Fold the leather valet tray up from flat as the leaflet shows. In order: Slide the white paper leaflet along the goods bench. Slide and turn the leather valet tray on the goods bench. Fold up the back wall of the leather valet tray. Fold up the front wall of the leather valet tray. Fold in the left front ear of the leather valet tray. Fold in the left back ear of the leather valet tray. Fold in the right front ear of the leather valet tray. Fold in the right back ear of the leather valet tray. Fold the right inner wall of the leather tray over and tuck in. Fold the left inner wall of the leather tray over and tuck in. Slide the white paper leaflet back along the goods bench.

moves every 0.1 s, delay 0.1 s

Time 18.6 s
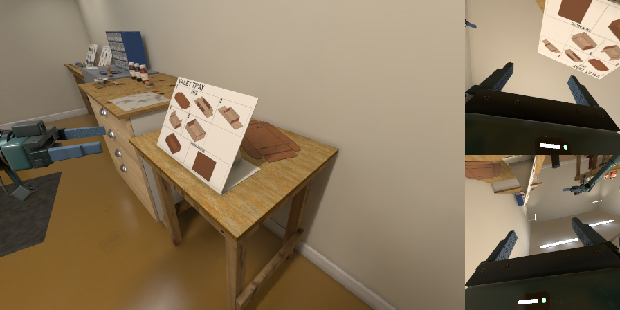C532 R582541287423506563437505423110e612601216 L433548341588507547453512587110e388593258 E508532

hold
R500499500 L500498500
R500495500e500495500 L500495500e500495500
R500489500e500489500 L500490500e500489500
R500484500e499484500 L500485500e501484499
R500480500e500480500 L500480500e500480500
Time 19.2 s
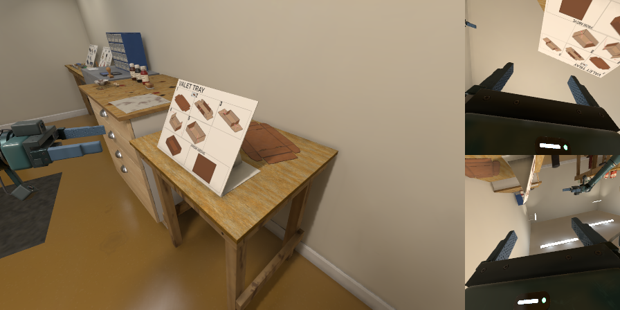C532 R582540287423506563437505423110e612602216 L433548341588507547453512587110e388594259 E508532

R500476500e502477501 L500476500e499478501
R500474500e504476502 L500474500e498476502
R500477500e502478501 L500477500e499478501
R500480500e500480499 L500480500e500480500
R500481500e499480499 L500480500e500480500
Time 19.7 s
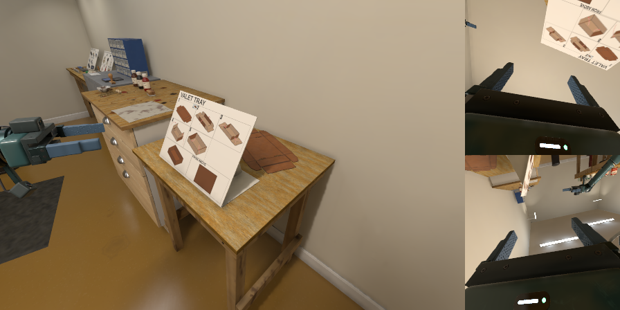C532 R582539287423507563437505423110e613601217 L433546341588507547453512587110e387593259 E508532

R500480500e500480500 L500480500e500480500
R500481500e499481500 L500481500e500481500
R500480500e500480500 L500480500e500480500
R500481500e499481500 L500481500e500481499
R500480500e500481500 L500480500e500481500
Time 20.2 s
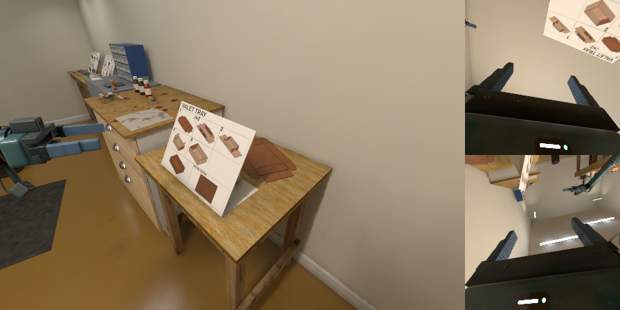C532 R582539287423507563437505423110e613601217 L433546341588507547453512587110e387593259 E508532

R500481500e500481500 L500481500e501481500
R500481500e499481500 L500481500e500481500
R500481500e499481500 L500481500e500481499
R500479500e500480500 L500480500e500480500
R500479500e500479500 L500479500e500479500
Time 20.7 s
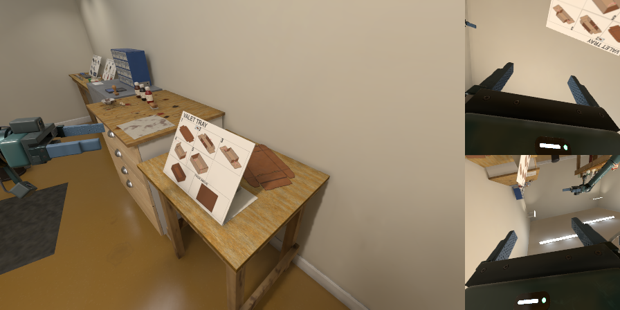C532 R582539287423507563437505423110e613601217 L433546341588507547453512587110e387594259 E508532

R500480500e499480499 L500480500e500480500
R500480500e500480499 L500480500e500480500
R500480500e500480500 L500480500e500480500
R500483500e498482499 L500482500e501481499
R500487500e495485498 L500487500e502484497
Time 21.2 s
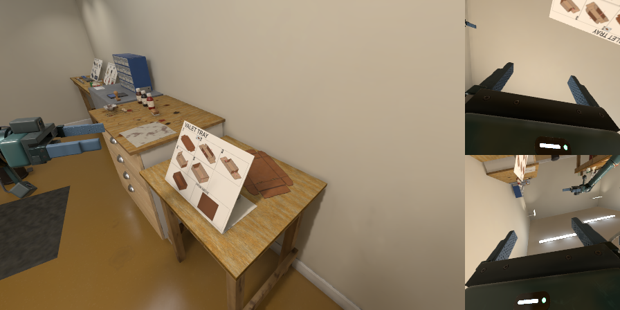C532 R582539287423507563437505423110e613601217 L433547341588507547453512587110e387594259 E508532

R500492500e496491499 L500493500e502491498
hold
hold
hold
hold
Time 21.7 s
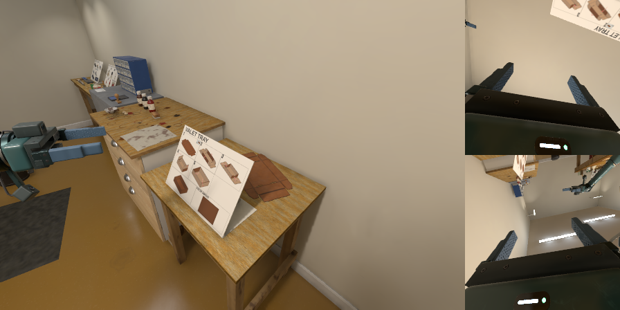C532 R582541287423506563437505423110e612601216 L433548341588507547453512587110e388594258 E508532

hold
R491506510494497512460 L510509505491497490460
R482512519488495524460 L520519509483495479460
R481513523487495528460 L522522510480495475460
R483510522487496528460 L520519509480495475460
R486508521487497529460 L517516507481495474460
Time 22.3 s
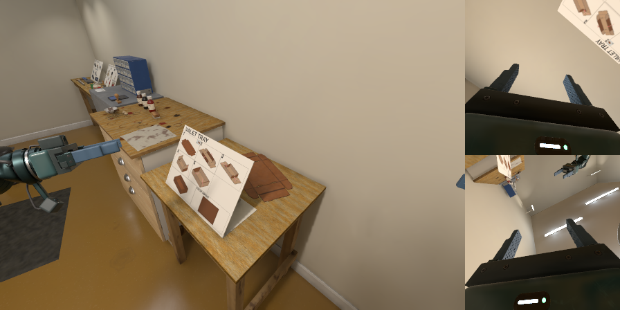C532 R576545294419492559444476420087e606606216 L440555345586495552455542579086e394601254 E508532

R490507521488498529460 L516514506482495474460
R493506522488498529460 L514512505483496474460
R496505523488499529460 L512511505483496474460
R500505524487501529460 L510510504483496473460
R503506525487502529460 L507509504483496473460e522513485
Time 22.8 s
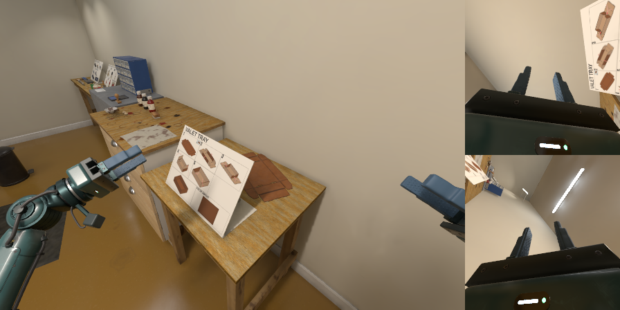C532 R570549307429463560474435429042e592615216 L448562348573474564482582554041e405611246 E508532

R506508525488502528467 L506508505484497473500e520511487
R508510526488503528500 L505509505484497473500e514507488
R510512527487504528500 L504510505484497473500
R512515527487504528500 L504511505484496473500
R514518527487504528500 L504513506483497473500
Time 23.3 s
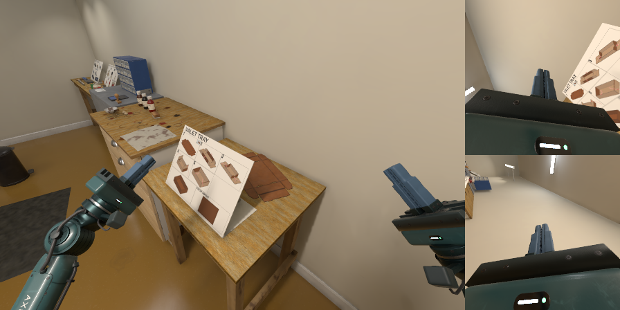C532 R574554321458448574514416448000e580619217 L451568351551463578527593526000e414616239 E508532

R516520527487505528500 L504515507482497473500
R516523526486506528500 L505517507482497474500
R515527526486506528500 L506520506482497474500
R515531524486507527500 L510523506480498475500
R515534523485507527500 L514526506478499477500
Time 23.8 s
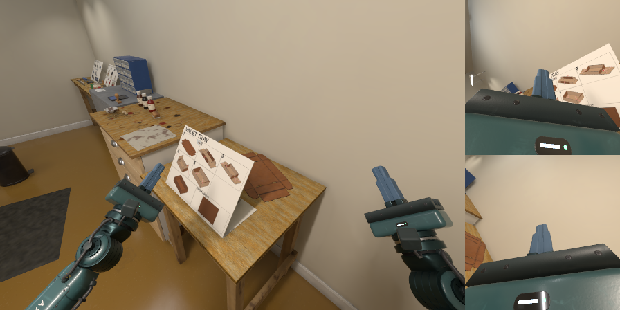C532 R582566336494456589555424466000e581619218 L454576354529471591571571500000e402609241 E508532

R515538522484508526500 L518529504477499479500
R514540520483509526500e519492516 L523531502476500480500
R511541518483509525500e509496518 L529534500474502482500
R509542515483509525500 L533535496472504485500
R506543512482510524500 L537536490470505489500
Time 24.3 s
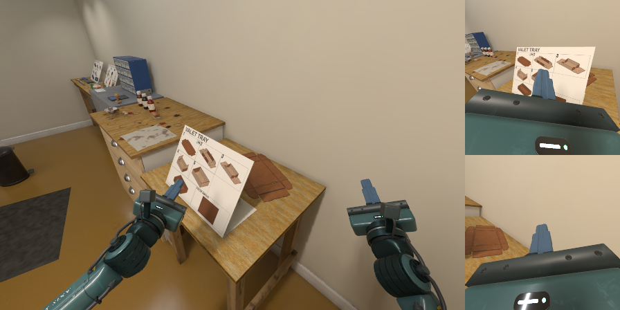C532 R589587348523488597583451474000e593615225 L466592357523503597592530477000e402608251 E508532

R504543509481510523500 L538537485469507494500e505495529
R501542506481510523500 L535536479470510499500e503492530
R499540502480511523500 L530534474470511504500e503491529
R496537498480511522500 L521530471471512509500
R494533494479511520500 L512526469473513512500
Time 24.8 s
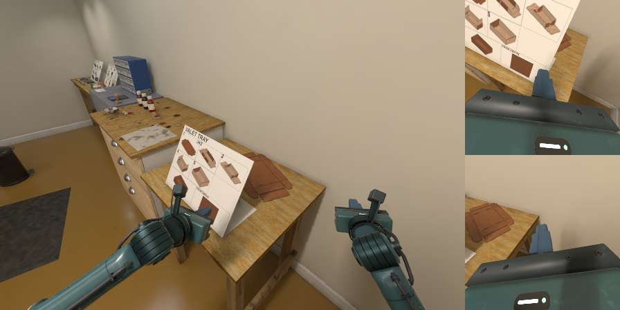C532 R590611352536536586593482468000e585617236 L485612347537553577589503455000e405606266 E508532

R491530490478512519500 L500521469475513515500
R489525487477512519500 L492515472477512516500
R488519483476512518500e484495529 L492508483486508510500
R487513482477511516500
R491506488486506509500 L499500500499500501500
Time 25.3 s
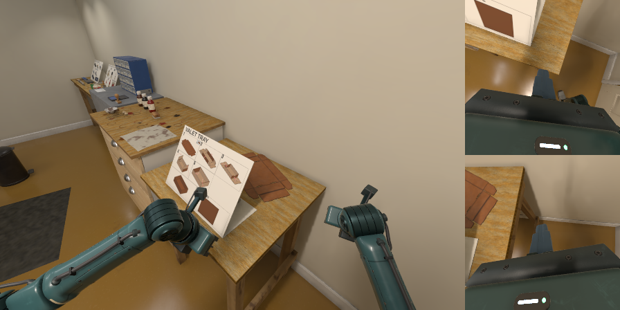C532 R584626346530579553587499452000e575616250 L487622333532586540578500437000e406600277 E508532

R497501495495502503500
L500500501500500500500
hold
L500500500
Re511498500
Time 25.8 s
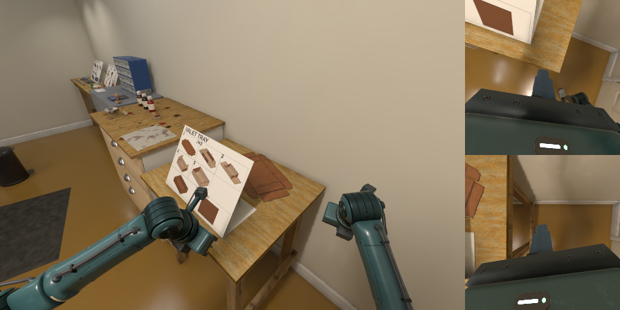C532 R582627343526588541585500447000e572615254 L486622333532587539577500437000e407600278 E508532

Re522495500
R501501500e525493500
Re520494500
hold
hold
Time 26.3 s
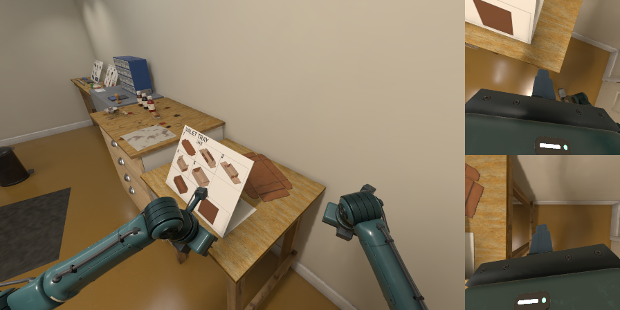C532 R582628343526587541585500447000e581612254 L486622333532587539577500437000e407600278 E508532

hold
B500499501
B501497504
B502494507
B504491510
B505488514
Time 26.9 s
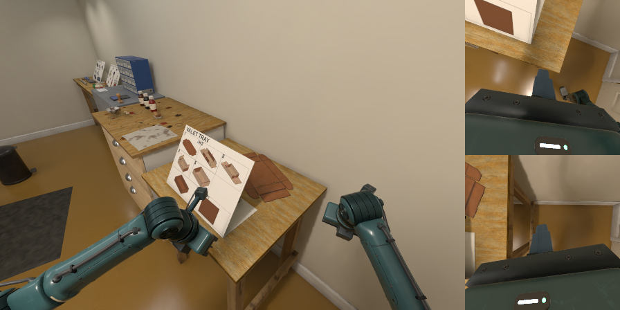C532 R582627343526587541585500447000e582612254 L487622333532587539577500437000e407600278 E508532

B506485517
B506482520
B507480523
B509478526
B510476528
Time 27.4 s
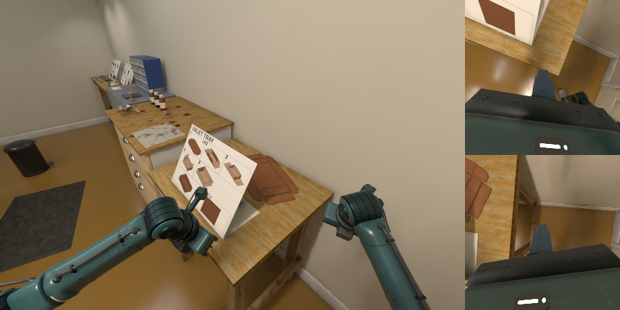C532 R582627343526587541585500447000e582612254 L486622333532587539577500437000e407600278 E508532

B511473531
B511471533
B512469535
B513468537
B514467539
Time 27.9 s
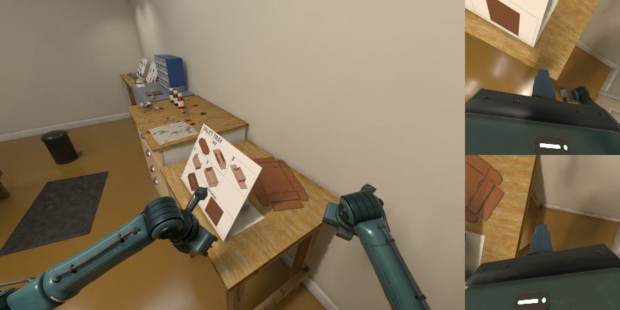C532 R582627343526587541585500447000e582612254 L486622333532587539577500437000e407600278 E508532

B514465541
B514464542
B515463543
B515463543
B515462544
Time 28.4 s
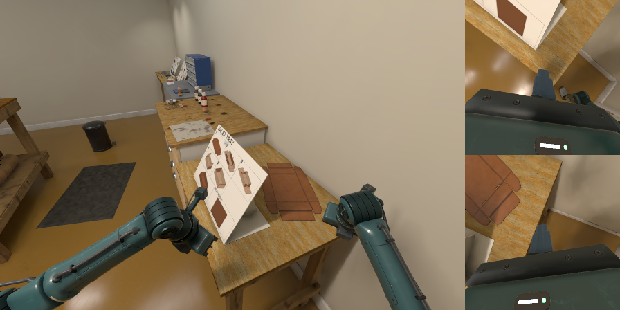C532 R582627343526587541585500447000e582612255 L486622333532587539577500437000e407600278 E508532

B515462544
B516462544
B516463544
B515463544
B515463543
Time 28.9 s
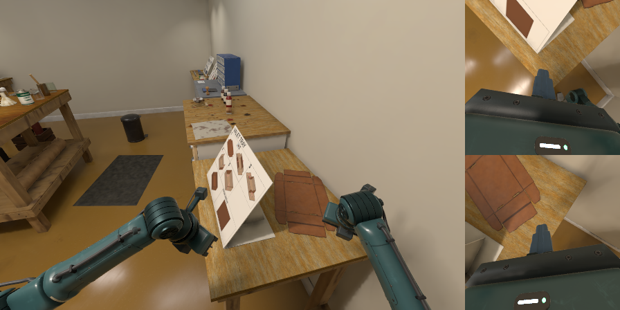C532 R582627343526587541585500447000e582612254 L486622333532587539577500437000e407600278 E508532

B514464541
B514465540
B514467539
B513468537
B512470535
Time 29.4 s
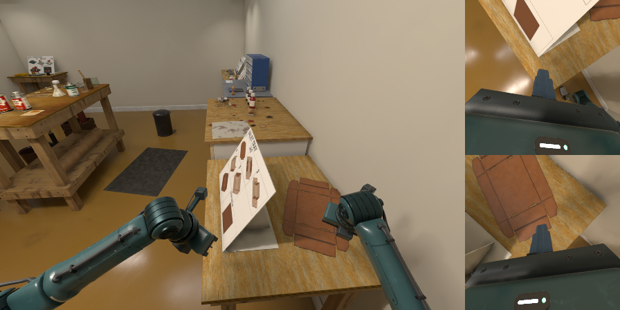C532 R582627343526587541585500447000e582612254 L486622333532587539577500437000e407600278 E508532

B511471533
B510473531
B509476528
B509478526
B508480523
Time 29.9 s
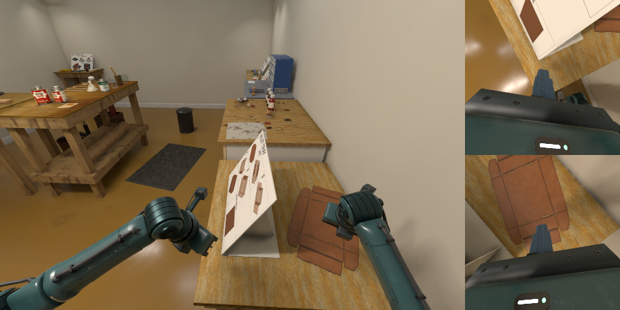C532 R582628343526588541585500447000e582612254 L486622333532587539577500437000e406600278 E508532

B507483520
B505486516
B504488513
B503491510
B502494507
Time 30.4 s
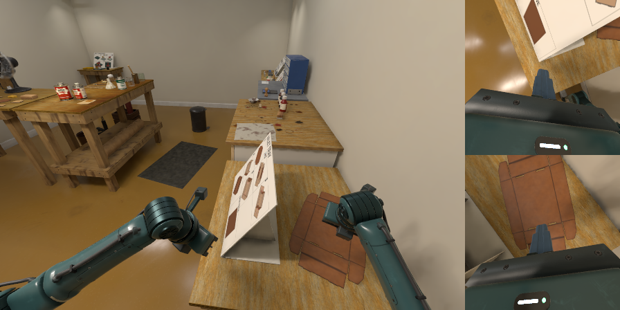C532 R582627343526587541585500447000e582612254 L486622333532587539577500437000e407600278 E508532

B501497504
hold
hold
hold
E494508
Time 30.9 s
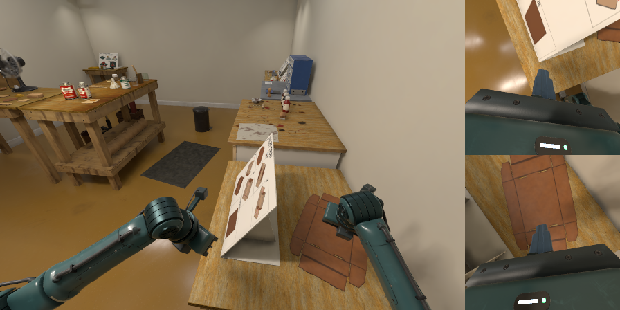C532 R582627343526587541585500447000e582612254 L486622333532587539577500437000e407600278 E508532

E478530
E460556
E451569
E457560
hold
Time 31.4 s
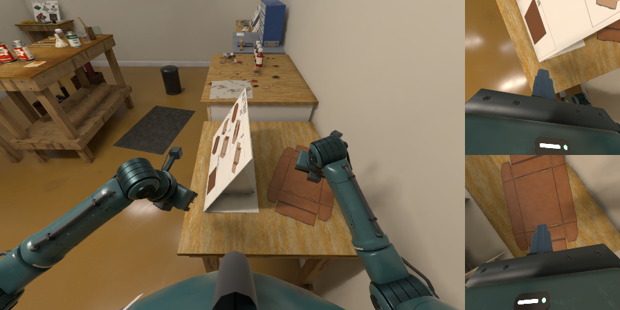C545 R562622356519587545592500461000e576607269 L470617331525587543587500450000e400595264 E499545

hold
hold
hold
hold
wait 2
R498523509500500500540 L512497500510497504540
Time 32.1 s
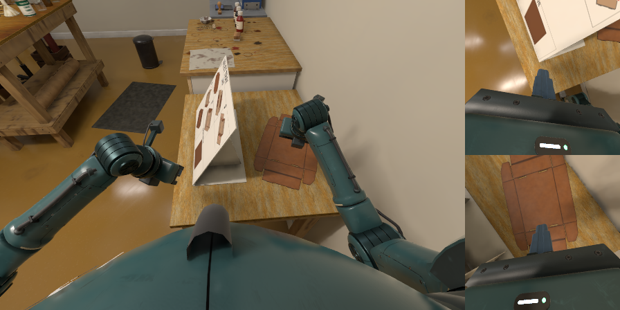C550 R554620361516587546594500467000e573605274 L463615330522587545590500455000e398593258 E495550

R497546518500500500540 L525494500519494507540
R498555516500500500540 L531491500522493508540
R499551509500500500540 L530490499523493508540
R499532503501500500540 L529489499523493509540
R499511501501500500539 L529489500523492509540
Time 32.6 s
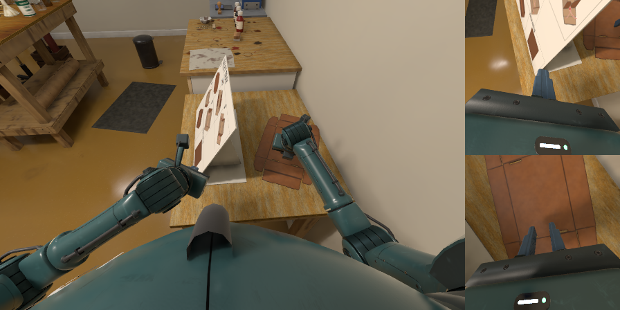C550 R553644367516588545594500466031e571606273 L477611329505567574592526471000e408601258 E495550

L528491506522492509540
L526494513522492509539
L521496521523492509500
L517498523521493508500e525499514
L510499515513496505500e514498511
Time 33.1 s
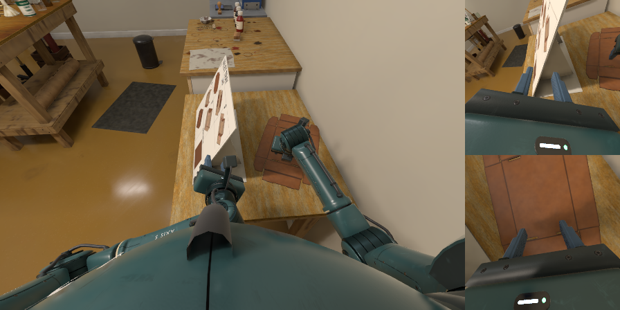C550 R553645367516587546594500466065e570607272 L491608336483530594588548501043e428607262 E495550

hold
hold
hold
hold
hold
L497503508500500500480
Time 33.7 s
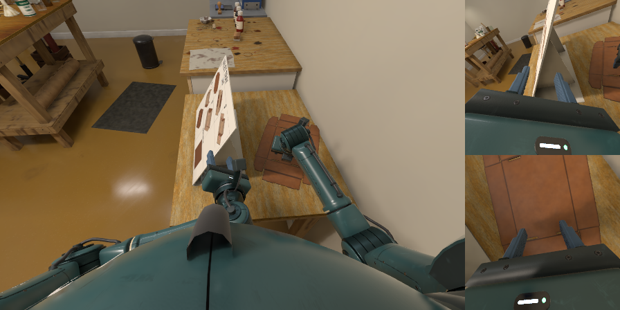C550 R553645367516587546594500466065e570607272 L492608338480522595587550507050e432606265 E495550

L494506516
L492508519
L492508518
L493507517
L493507516
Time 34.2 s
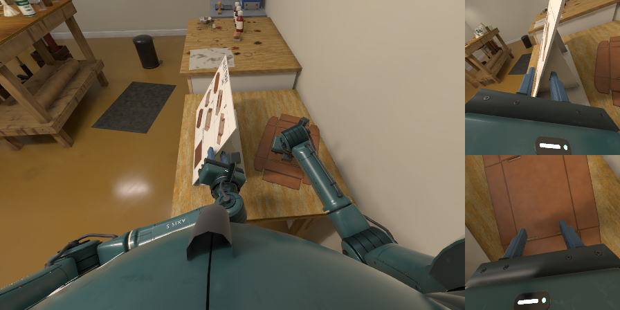C550 R553645367516587546594500466065e570607272 L489611346480522595587550507030e430605266 E495550

L496505510
hold
L500500500
L500500500500500500470
hold
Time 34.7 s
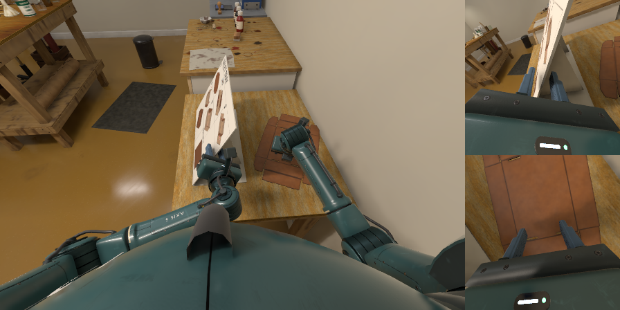C550 R553645367516587546594500466065e570607272 L487613350480522595587550507030e430604267 E495550

hold
hold
hold
hold
hold
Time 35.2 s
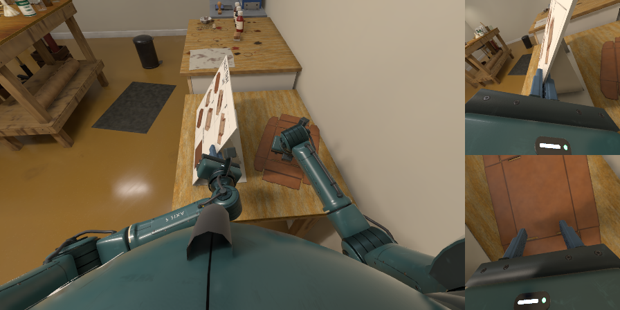C550 R553645367516587546594500466065e570607272 L487612350479522595587549508003e430604267 E495550

hold
L500500510
L499500522
L497500531e504490517
L496500535
L496500536
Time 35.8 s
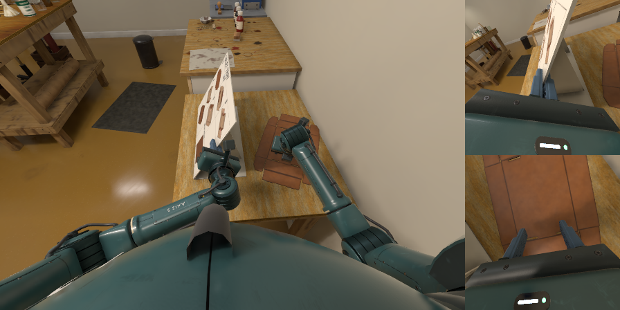C550 R553645367516587546594500466065e570607272 L487612359481522596587549507003e431602271 E495550

L497500535
L497500531
L498500525
L499500514
hold
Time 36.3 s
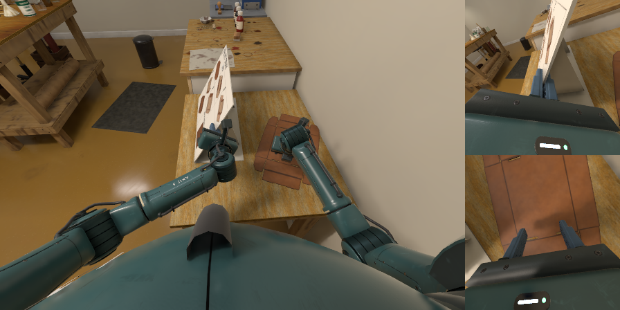C550 R553645367516587546594500466065e570607272 L485612376481522596587549507003e436597279 E495550

hold
L499500500499500501533
hold
hold
hold
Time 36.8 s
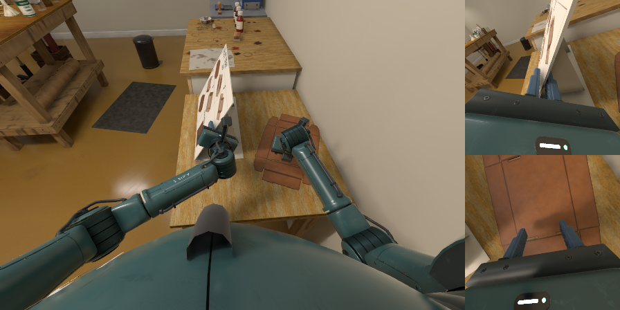C550 R553645367516587546594500466065e570607272 L485612378480522596587550506016e436597280 E495550

hold
hold
L501499498
L503497488
L505495477e494504494
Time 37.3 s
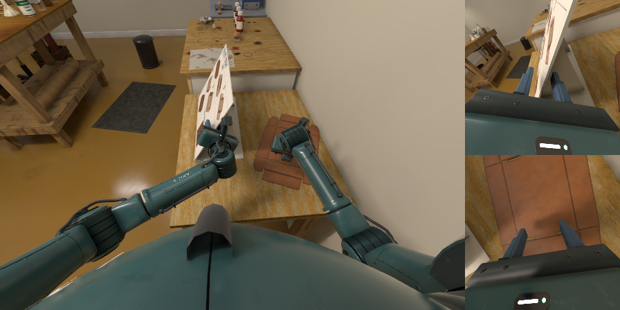C550 R553645367516587546594500466065e570607272 L485612377480522595587550506036e436597280 E495550

L505494473
R500501500 L505494476
R501510498 L503497485
R502519496500499500500
R501520497
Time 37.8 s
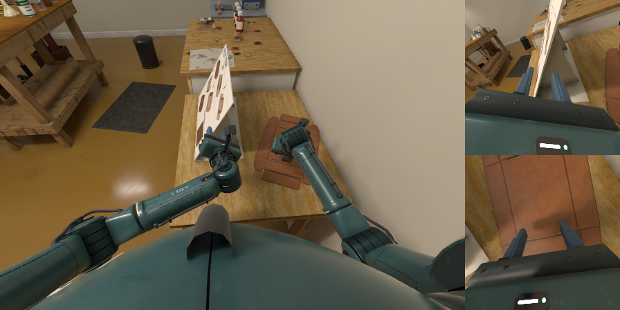C550 R553647367516587546594500466065e570607272 L488610366480522595587550506036e433600275 E495550

R501515499
R500508500
hold
hold
hold
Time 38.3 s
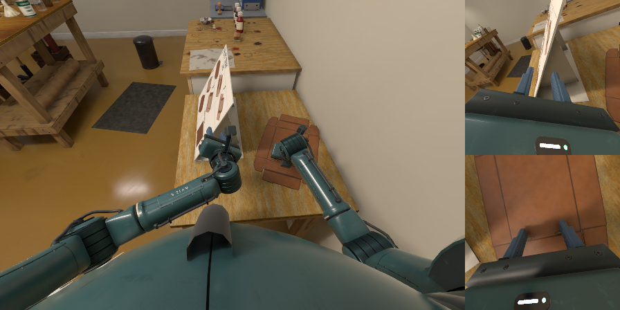C550 R553651367516587547595500467065e570608271 L488610366480522595587550506036e433600276 E495550

hold
L501501502
hold
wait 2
R499507496 L502508491493502497529
R498507491499501500476 L503515481486505495500
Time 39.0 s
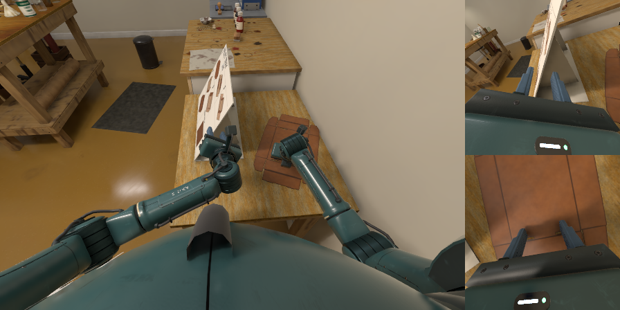C550 R553651366516587547595500467065e570608270 L488610365481524595587549505036e434600276 E495550

R495507485498501500500 L503516476484506494500
R492507480497502501500 L503515475485506494500
R490505475496503501500 L504515475484506494500e489502492
R487505469496503501500 L504515476484505494500e489501494
R485505465496504502500 L504515475484505493500
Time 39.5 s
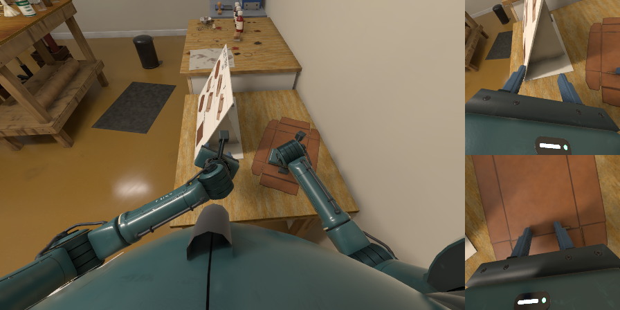C550 R550652358517588545593500464045e570610265 L490619352496552585591537482065e427602270 E495550

R484505463495504502494 L503515475484505494500
R484505462495504502500e496506479 L503514475484505494500
R484506462495505502500 L504515474484505494500
R485506463495505502500 L504515474484505494500
R485506466495504502506 L503513474484505494500
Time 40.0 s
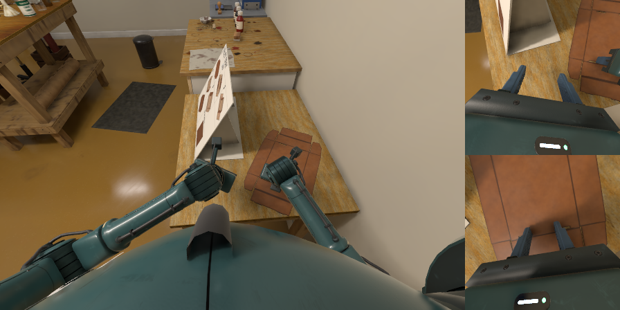C550 R542652340519590540590500457045e567614253 L492627338511575565592517464065e423603266 E495550

R489506472496503502504 L503513474484505494500
R492506478496502502500 L503512476485505495500
R495505486 L502508485491503497500
L501503495497501499500
R499505497
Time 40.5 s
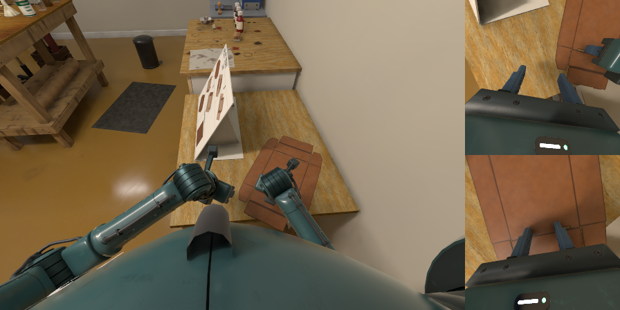C550 R538652330519591536589500454045e565615246 L493633327522586545589500455065e420604262 E495550

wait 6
L500499500
hold
hold
hold
R499501497499500500510
